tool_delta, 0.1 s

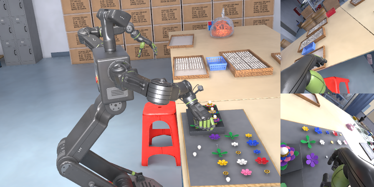R 237 747 1423, 0 100 0, 66 0 -75, 14, tips 17 26 106, 17 67 108, 6 43 75, -10 40 66, -21 39 60. L 0 561 2229, 0 100 0, -98 0 -21, 96, tips 15 12 123, 21 -106 124, 4 -106 125, -13 -107 122, -28 -104 102. Base. Camera 815, -3 35 94, 100 9 0

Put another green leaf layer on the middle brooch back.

R476540505500500501501i500501500m500500500r500500500l500500500 L500500500500500500500 B500500500
